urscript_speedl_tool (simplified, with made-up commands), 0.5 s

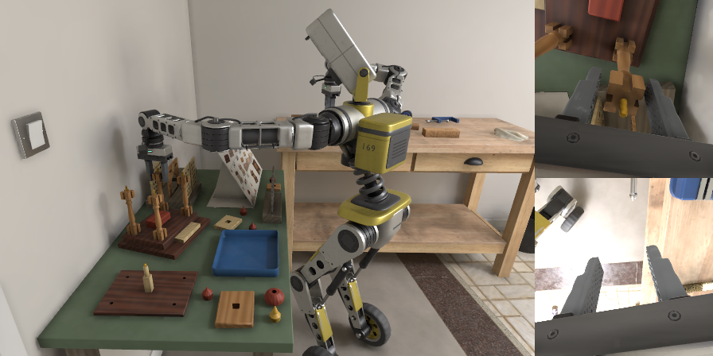R 293 323 1595, 1 100 0, -20 0 98, 46. L -385 461 1095, 0 100 0, -95 0 31, 46. Base. Camera 633, 0 39 92, 100 0 0

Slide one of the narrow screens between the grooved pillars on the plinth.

right: speedl(in_tool([0.000, 0.000, 0.000, 0.00, 0.00, 0.00]), a=5)
right: rq_move(147)
left: speedl(in_tool([-0.002, 0.000, -0.142, 0.00, 0.00, 0.00]), a=5)
left: rq_move(147)
set_base([0.000, 0.000, 0.000])
